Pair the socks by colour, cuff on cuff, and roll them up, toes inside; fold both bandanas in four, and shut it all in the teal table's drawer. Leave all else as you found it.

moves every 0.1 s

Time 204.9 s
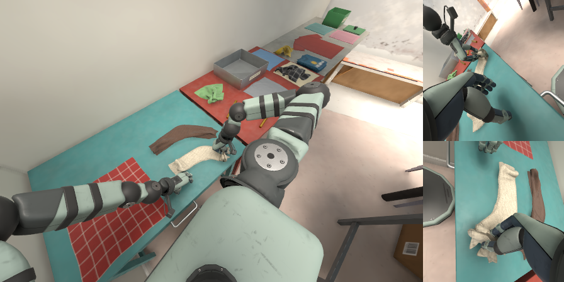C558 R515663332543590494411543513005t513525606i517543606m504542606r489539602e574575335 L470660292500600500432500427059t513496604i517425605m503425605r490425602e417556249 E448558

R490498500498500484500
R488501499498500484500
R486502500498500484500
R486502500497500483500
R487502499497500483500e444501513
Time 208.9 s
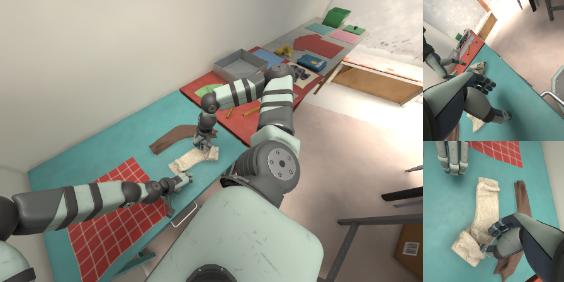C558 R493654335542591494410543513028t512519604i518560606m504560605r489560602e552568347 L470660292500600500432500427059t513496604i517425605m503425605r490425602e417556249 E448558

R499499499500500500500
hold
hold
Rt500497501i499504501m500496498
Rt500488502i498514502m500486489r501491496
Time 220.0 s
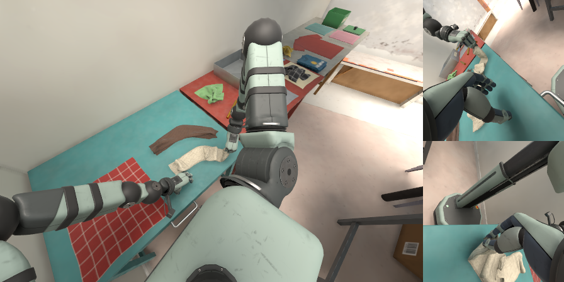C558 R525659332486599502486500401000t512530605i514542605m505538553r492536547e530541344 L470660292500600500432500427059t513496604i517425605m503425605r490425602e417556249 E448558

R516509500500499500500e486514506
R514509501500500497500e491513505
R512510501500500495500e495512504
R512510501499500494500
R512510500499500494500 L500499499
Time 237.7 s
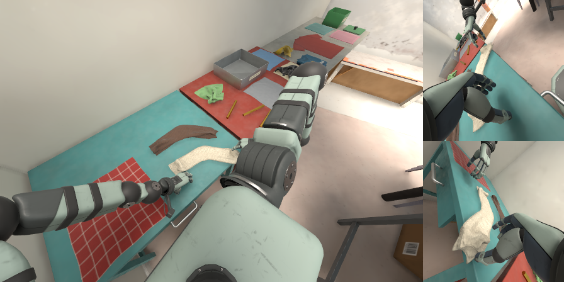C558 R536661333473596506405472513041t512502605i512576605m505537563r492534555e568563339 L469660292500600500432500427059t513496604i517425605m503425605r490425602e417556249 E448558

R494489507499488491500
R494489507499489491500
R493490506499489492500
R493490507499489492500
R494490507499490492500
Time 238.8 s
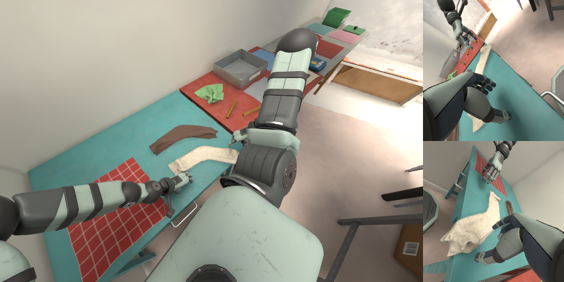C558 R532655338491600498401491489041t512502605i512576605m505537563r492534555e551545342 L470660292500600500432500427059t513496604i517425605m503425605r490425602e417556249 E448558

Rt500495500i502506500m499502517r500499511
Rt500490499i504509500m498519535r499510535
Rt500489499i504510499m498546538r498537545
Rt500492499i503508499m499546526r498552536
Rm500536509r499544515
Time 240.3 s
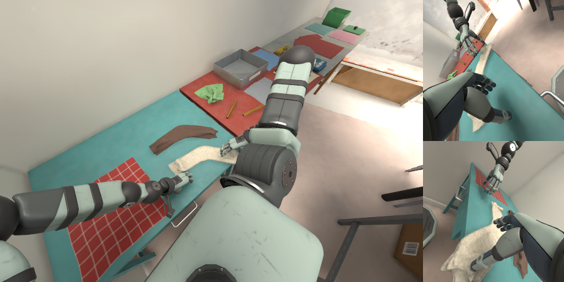C558 R524661327478596484404476485081t512490603i518589604m503590605r490589602e557556343 L470660292500600500432500427059t513496604i517425605m503425605r490425602e417556249 E448558

R480513471489498514500e522538496
R481511472490500515500e525539492
R483508475491502516500e528539486 Le500499500
R487505481493504516500
R492502488495506516500
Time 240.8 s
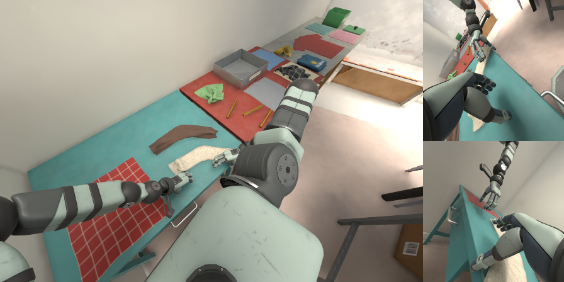C558 R514666314452582469415447493081t512490603i518589604m503590605r490589602e571577337 L470660292500600500432500427059t513496604i517425605m503425605r490425602e417556249 E448558

R499500495498508515500e535528468
R507499502500509512500e534520464
R518498508502511509500e534514459
R524496512505512508500e531509458
R531495514506512505500e528503457
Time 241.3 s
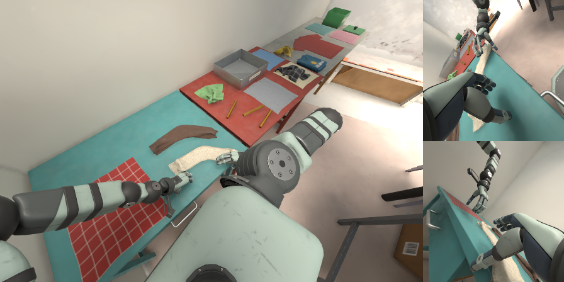C558 R518666316430569481429430506081t512490603i518589604m503590605r490589602e589587318 L469660292500600500432500427059t513496604i517425605m503425605r490425602e417556249 E448558

R536493514507512503500e524498459
R538491513507511501500e519494463
R537491511507509499500e515492467
R535491508506508498500e512491470
R531491506505506498500e509491476
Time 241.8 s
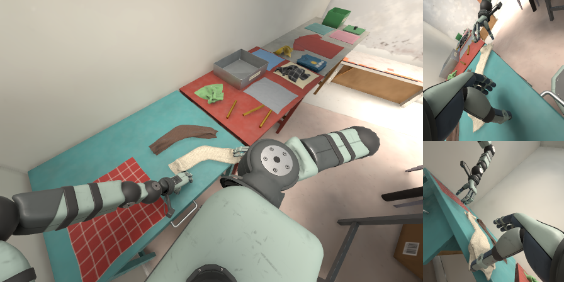C558 R536662324428569501431428510081t512490603i518589604m503590605r490589602e599583298 L469660292500600500432500427059t513496604i517425605m503425605r490425602e417556249 E448558

R524492504505504498500e506493482
R516494502503503499500
R508496500
hold
R500500499501500500500
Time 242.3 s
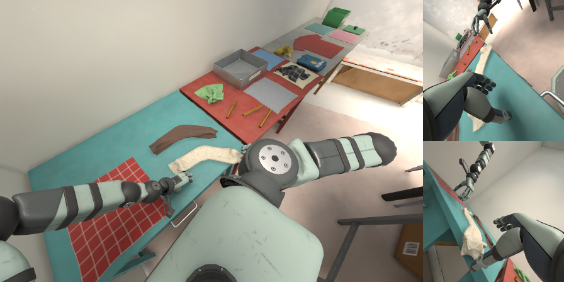C558 R546659326430571509430429510081t512490603i518589604m503590605r490589602e600581292 L469660292500600500432500427059t513496604i517425605m503425605r490425602e417556249 E448558

hold
hold
R500501499t500502501i500497501m500496500r500497500
R500503499t500506501i500494501m500493500r500494500
R500504498500500501500t500509501i500491501m500490500r500491500
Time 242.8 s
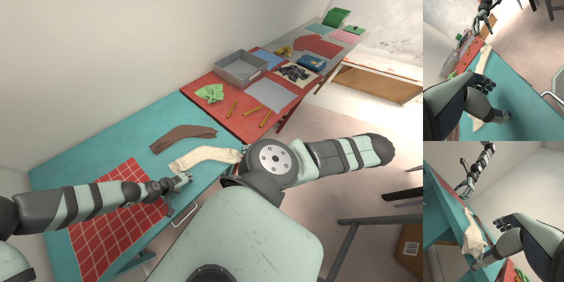C558 R546660326430571510430429510081t512491604i518586605m503587605r490587602e600582292 L469660292500600500432500427059t513496604i517425605m503425605r490425602e417556249 E448558

R500503499t500511500i500490500m500489500r500490500
R500503499500500501500t501509500i500489500m500488500r500489500
R500504499500500501500i500489500m500488500r500489500
R500504498i500489500m500488500r500489500
R500504498500500501500t500502498i500494500m500495500r500490500
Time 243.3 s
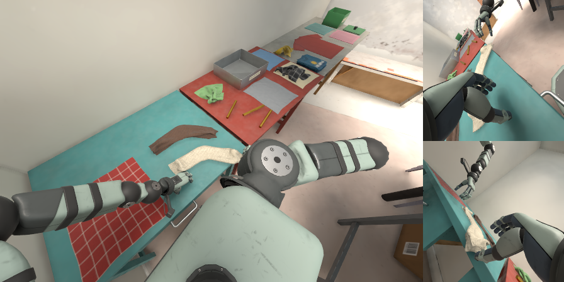C558 R546662326429569510431428510053t513504605i518570605m503569605r490570602e600585292 L469660292500600500432500427059t513496604i517425605m503425605r490425602e417556249 E448558

R500504499t499506499i500495500m500495500r500495500
R500504499500500501500t499509500i500496500m500497500r500497500
R500503499t500502500i500499500m500499500
R501503499501501501500t500506500i500495500m500497500
R501504499t500502500i500499500m500499500
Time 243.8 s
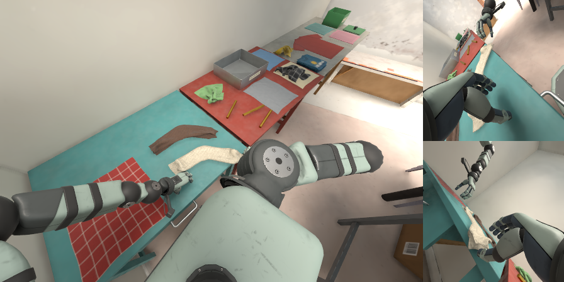C558 R546665326427568510433426510042t512510604i517564605m503565605r490565602e599589290 L469660292500600500432500427059t513496604i517425605m503425605r490425602e417556249 E448558

R500504498500500501500t500501500m500501500
R498506499t500505500i500498500m500499500
R497508500500500501500t500501500i500501500m500500501
R496508500501500502500t500502500i500499500m500499500
R496509499t500501500i500502500
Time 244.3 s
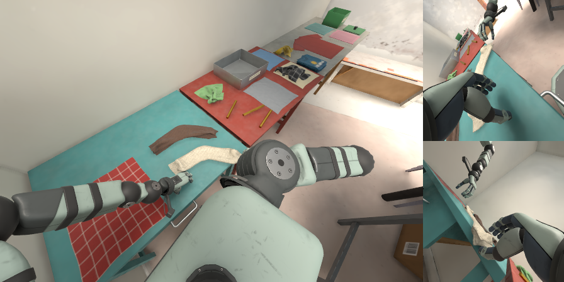C558 R545669327426566511435425510037t513514604i517563605m503564606r490565602e598594290 L469660292500600500432500427059t513496604i517425605m503425605r490425602e417556249 E448558

R496509499500500502500i500501500
R496508499
R493504500
R489501500
R487499501
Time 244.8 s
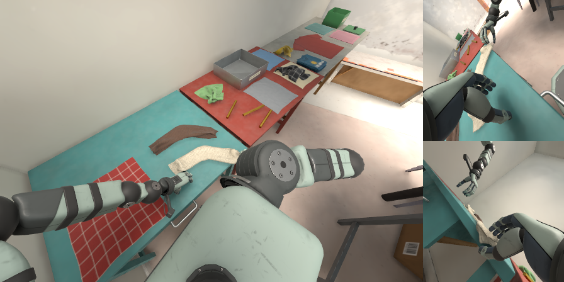C558 R541672327424565511436424510036t513515604i517564605m503563605r490565602e596598291 L469660292500600500432500427059t513496604i517425605m503425605r490425602e417556249 E448558

R487498501
R487498501
R488499500
R493499500
hold
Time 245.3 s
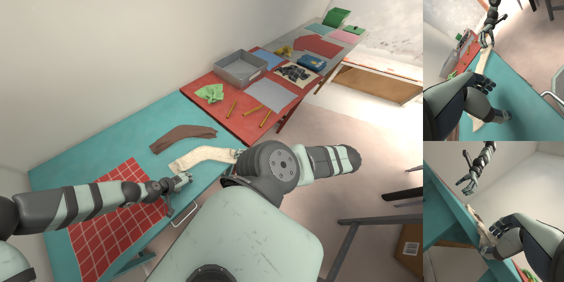C558 R535672328425565511436424510036t513515604i517564605m503563605r490565602e596598294 L469660292500600500432500427059t513496604i517425605m503425605r490425602e417556249 E448558

R500499499
hold
Rt500498500i500502500m500502500r500501500
R502499498501500501500t500495500i500505500m500506500r500505500
R505499498501500502500t500491500i500509500m500509500r500508500
R506499498501500502500t500491500i500509500m500509500r500509500
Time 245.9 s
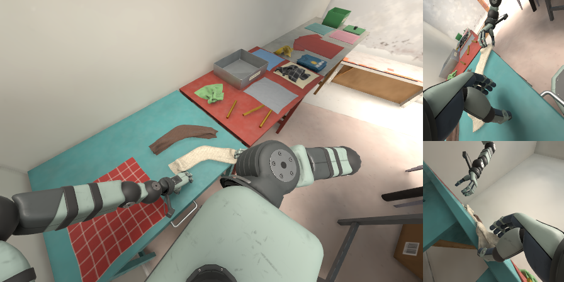C558 R536672328423563511437422509048t513509604i518570606m503570605r490570603e596599292 L469660292500600500432500427059t513496604i517425605m503425605r490425602e417556249 E448558

R506499498t500493500
R506499498500500501500
R505499498500500502500
R503501498501500502500m500501500
R500502499501500502500
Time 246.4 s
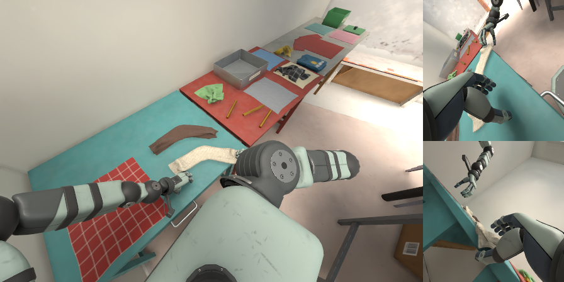C558 R538672327421561512440420508058t513504604i518574605m503574605r490574602e596601290 L469660292500600500432500427059t513496604i517425605m503425605r490425602e417556249 E448558

R499503499500500502500
R499503499500500503500
R499503499
R498503499501500502500
R495501499
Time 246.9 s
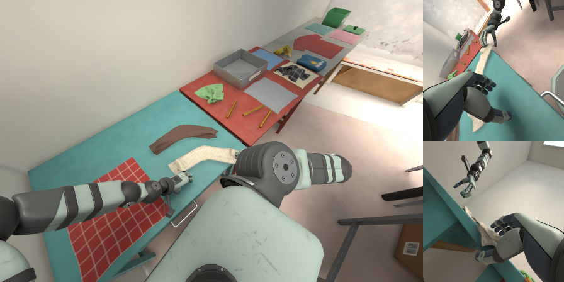C558 R537674328419557512444418508058t513504604i518574605m503575605r490575602e594606289 L469660292500600500432500427059t513496604i517425605m503425605r490425602e417556249 E448558

R493499500
R491498500
R491498500
R494495500
R497492500
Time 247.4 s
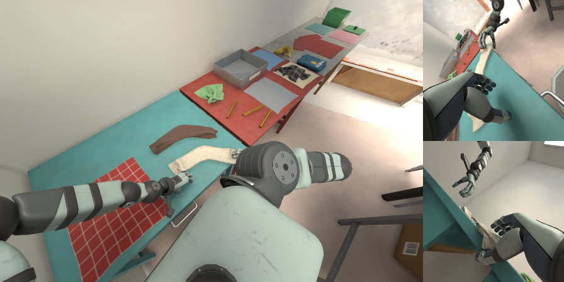C558 R533672328419557512443418508058t513504604i518574605m503575605r490575602e594605290 L469660292500600500432500427059t513496604i517425605m503425605r490425602e417556249 E448558

R499492499
R500492499
R500491499
R500492499
R499495499
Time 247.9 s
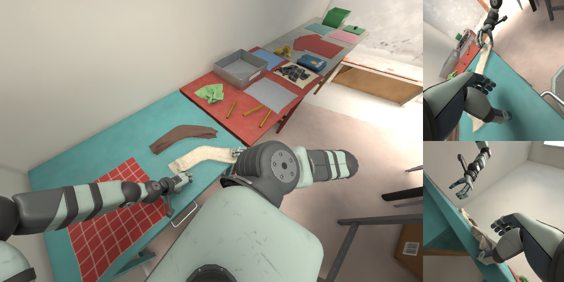C558 R533668328419557512443418508058t513504604i518574605m503575605r490575602e595601291 L469660292500600500432500427059t513496604i517425605m503425605r490425602e417556249 E448558

hold
hold
R501498498t500502500i500499500m500498500r500499500
R501497498499500500500t500505500i500496500m500495500r500496500
R501497499t500505500
R501497499t500505500i500496500m500495500r500496500
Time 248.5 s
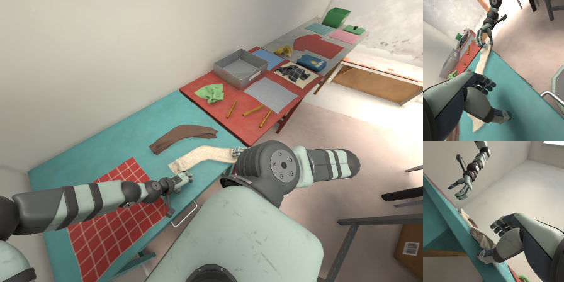C558 R533668328419557512443418509051t513507604i518571605m503571605r490572602e596600291 L469660292500600500432500427059t513496604i517425605m503425605r490425602e417556249 E448558

R501497499t500505500i500496500m500495500r500495500
Rt500505500i500495500m500495500r500495500
Rt500504500i500495500m500495500r500495500
Rt500504500i500495500m500495500r500495500
R499499499t500504500i500495500m500495500r500495500
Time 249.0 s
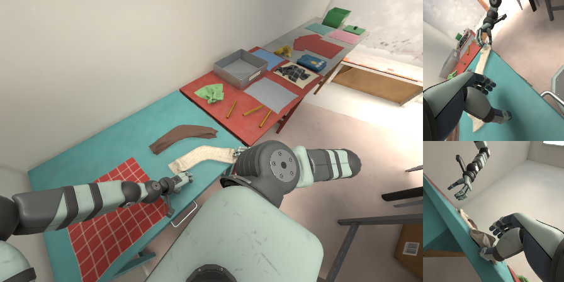C558 R533667328419557512443418509039t513513604i517565606m503564605r490565603e596600291 L469660292500600500432500427059t513496604i517425605m503425605r490425602e417556249 E448558

Rt500504500i500495500m500495500r500495500
R499500498t500504500i500494500m500495500r500494500
Rt500504500i500494500m500495500r500494500
R500501499t500504500i500494500m500495500r500494500
R500501499t500504500i500494500m500495500r500494500
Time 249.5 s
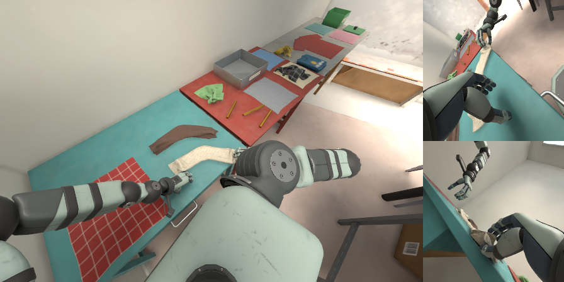C558 R533667328419557512443418509026t513518605i517557606m503557605r490557603e596600291 L469660292500600500432500427059t513496604i517425605m503425605r490425602e417556249 E448558

R500501499t500504500i500494500m500495500r500494500
R500501499t500505500i500494500m500495500r500494500
R500501499t500505500i500494500m500495500r500494500
R499501499t499505500i500494500m500495500r500494500
R499501499t499506500i500494500m500495500r500494499
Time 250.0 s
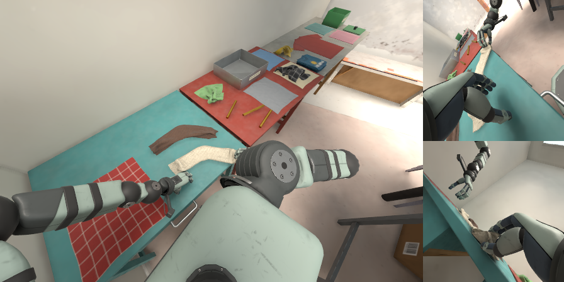C558 R533668328419557512443418509012t513523605i517548606m503549605r490548603e595601291 L469660292500600500432500427059t513496604i517425605m503425605r490425602e417556249 E448558

R499501499t499507499i500493499m500495500r500494499
Rt499507500i500493499m500495500r500494500
R498500500t499508499i500494498m500495500r500495500
Rt499508499m500495500r500496500
Rt499510499m500495500
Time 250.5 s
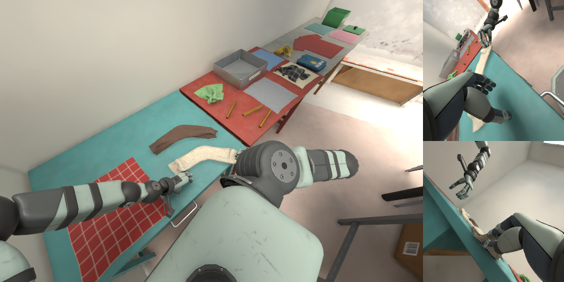C558 R533669328419557511443418509002t513526606i518540605m503542606r490540602e595601291 L469660292500600500432500427059t513496604i517425605m503425605r490425602e416556249 E448558

Rt499508498m500499499
Rt500514496i499495498m500497498
Rt501520493i499491496m501496497
Rt501523493i499490496m501495498
hold
hold
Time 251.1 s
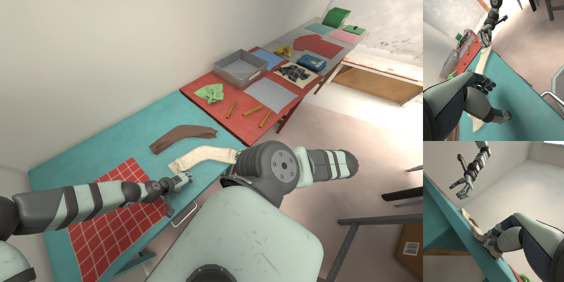C558 R533669328419558511443418509000t514527606i521539604m504540605r490538602e595601291 L469660292500600500432500427059t513496604i517425605m503425605r490425602e416556249 E448558

Ri496492496
Rt501522492
R498497501501499498500m500495497
R499494501500499493500
R500491501499500490500i497489495
R502491500499500489500t501516495i497491497m500496498
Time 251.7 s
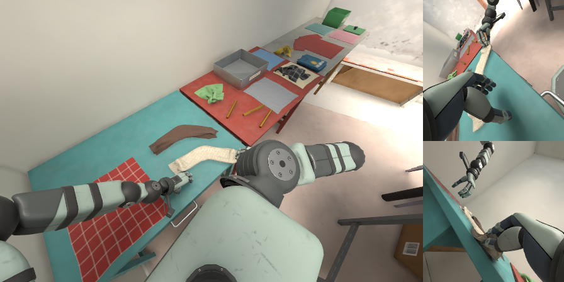C558 R533667328425565510436424509000t513529606i519541605m504540605r490538602e597594295 L469660292500600500432500427059t513496604i517425605m503425605r490425602e417556249 E448558

R501492500499500488500t500512497i498493498m500497499e503469516
R498493499499500486500t500512496
R496494499499500485500
R494495500498500485500
R494496500498500485500
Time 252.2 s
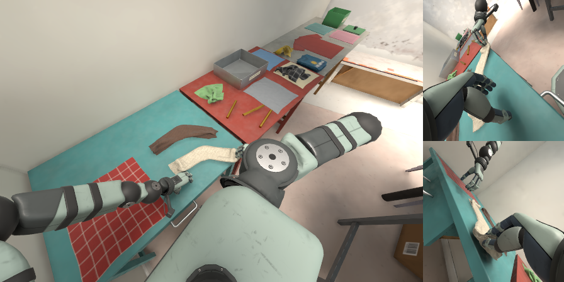C558 R533665329442581509420441511000t513529606i519541605m504540606r490538602e596575307 L469660292500600500432500427059t513496604i517425605m503425605r490425602e417556249 E448558

R495496499498500485500
R495496499498500484500
R495496499498500484500
R495496499498501485500
R496496500498501484500
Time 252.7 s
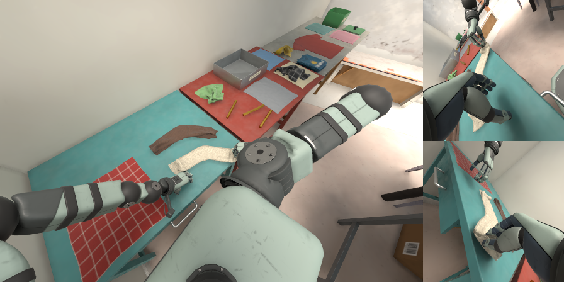C558 R531663329471596504405471513000t513529606i519541605m504540606r490538602e592561313 L469660292500600500432500427059t513496604i517425605m503425605r490425602e417556249 E448558

R495496500498500483500
R493497501497500483500
R492499501497500483500
R491499501498500482500
R491499500498500482500
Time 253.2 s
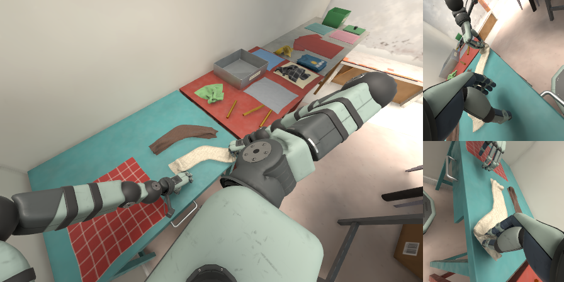C558 R528663329504600499401504513000t513529606i519541605m504540606r490538602e589556316 L469660292500600500432500427059t513496604i517425605m503425605r490425602e417556249 E448558

R492499500497500482500
R492499500497500482500
R492499500497501482500
R492500500497501482500
R492500499497500481500t501513496
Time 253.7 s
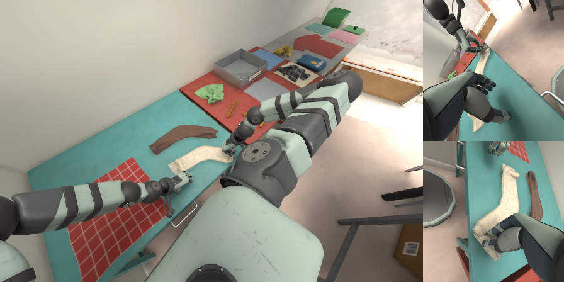C558 R525663330537593494408538512000t513529606i519541605m504540606r490538602e581563328 L470660292500600500432500427059t513496604i517425605m503425605r490425602e417556249 E448558

R493500500498500482500
R493501500498500484500
R494502499498500485500
R494503498498500485500
R495503498498500486500
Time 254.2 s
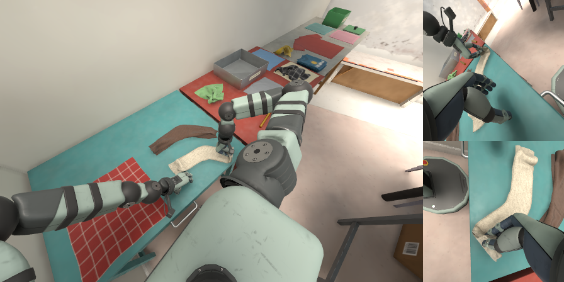C558 R522663330562578491423563510000t513529606i519541605m504540606r490538602e566579341 L470660292500600500432500427059t513496604i517425605m503425605r490425602e417556249 E448558

R495502498498500488500e467515514
R495501499499500490500e467499514
R495501500499500489500e461491515
R495502501498500487500e455491514
R493504501498500485500e452497511
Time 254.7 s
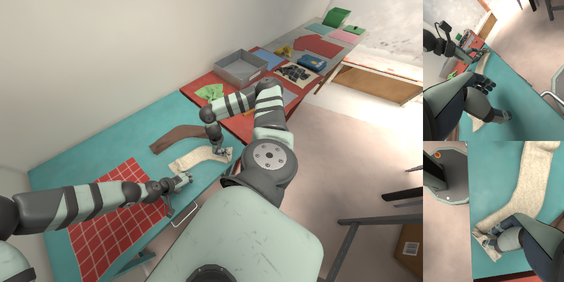C558 R520664331578561488439579507000t513529606i519541605m504540606r490538602e546579348 L470660292500600500432500427059t513496604i517425605m503425605r490425602e417556249 E448558

R492507500498500485500e450501507
R495506499499500489500e460500504
R498503499500500495500
hold
hold
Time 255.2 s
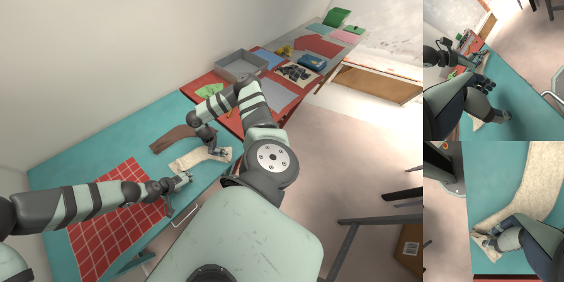C558 R518666331587547487453588506000t513529606i519541605m504540606r490538602e531578350 L470659292500600500432500427059t513496604i517425605m503425605r490425602e418555249 E448558

hold
R500499499500500501500
R501496499501500505500t500509498i499497499m500501500r499503501
R502494499503500511500t500497499i500510502m499513501r499514502e524488499
R503496499503500514500t500484500i501525502m499527502r499528502e532487497
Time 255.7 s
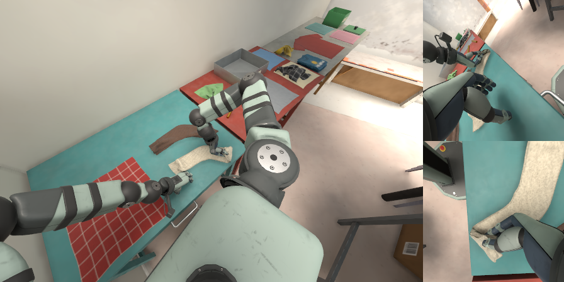C558 R519665331583555488446584508001t513530605i519543606m504543606r489542603e537576350 L470660292500600500432500427059t513496604i517425605m503425605r490425602e418555249 E448558

R502499499502500516500t500480499i499524501m500521500r500523500e534490495
R500500499502500517500i499520499m500513498
R499499499503500518500i498512498m500510498r501508498
R500499499503500518500i499508497m500510499
R500500499503499518500i499507497m500509499
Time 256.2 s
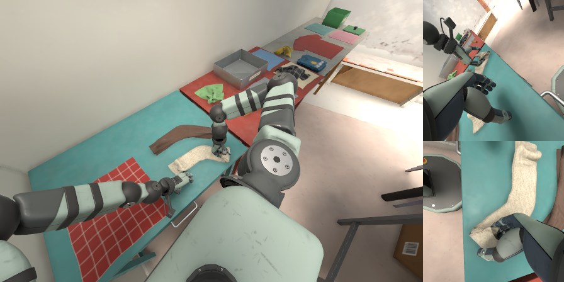C558 R518666331561578491422562511044t513510605i518566606m503567605r489567603e559575344 L470660292500600500432500427059t513496604i517425605m503425605r490425602e417556249 E448558

R500501500503499517500m500506499
R500500500502500516500i500505499r500501500
R499500499502500515500
R499500499502500514500i500501500m501502501
R500500499502500513500i500498501m501500501
